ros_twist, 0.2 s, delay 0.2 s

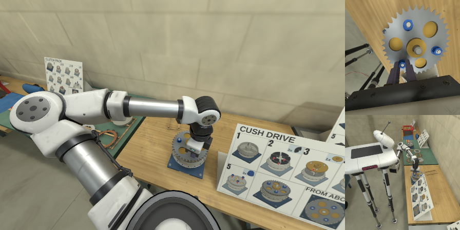R 493 -85 987, 1 1 -100, 88 -48 0, 16. Base. Camera 253 1 1417, 73 1 -68, 1 -100 0

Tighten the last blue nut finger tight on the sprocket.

twist: {linear: {x: 0.000, y: 0.000, z: 0.000}, angular: {x: -0.01, y: -0.02, z: -2.18}}
gripper: {position: 0.000}
cmd_vel: {linear: {x: 0.000, y: 0.000}, angular: {z: 0.00}}
